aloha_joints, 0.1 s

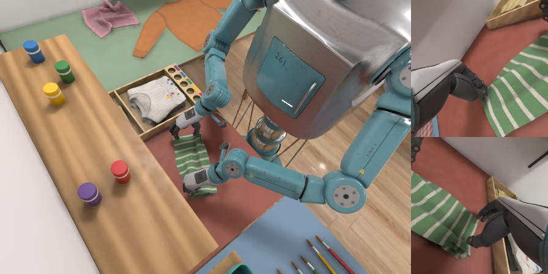R joints 15 21 -49 112 -13 -93 74, 390 -140 41, -3 1 -100, 90 -43 -3, 53, tips 15 13 125, 21 81 125, 4 81 125. L joints 48 23 -75 88 20 -54 47, 494 46 35, 1 0 -100, -91 41 -1, 0, tips 15 -38 125, 22 -49 125, 6 -46 125. Torso joints 352. Base. Camera 715 248 866, -39 -35 -85, -79 61 11
[0.834, 0.404, -1.303, 1.530, 0.351, -0.947, 0.828, 0.00, 0.015, -0.038, 0.125, 0.022, -0.049, 0.125, 0.006, -0.046, 0.125, 0.257, 0.367, -0.847, 1.957, -0.229, -1.619, 1.289, 0.55, 0.015, 0.013, 0.125, 0.021, 0.081, 0.125, 0.004, 0.081, 0.125, 0.352, 0.000, 0.000, 0.000]

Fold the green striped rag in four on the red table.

[0.834, 0.404, -1.303, 1.530, 0.351, -0.947, 0.828, 0.00, 0.018, -0.068, 0.111, 0.019, -0.031, 0.116, 0.005, -0.037, 0.119, 0.257, 0.375, -0.847, 1.957, -0.221, -1.604, 1.278, 0.55, 0.015, 0.013, 0.125, 0.021, 0.080, 0.125, 0.004, 0.081, 0.125, 0.352, 0.000, 0.000, 0.000]
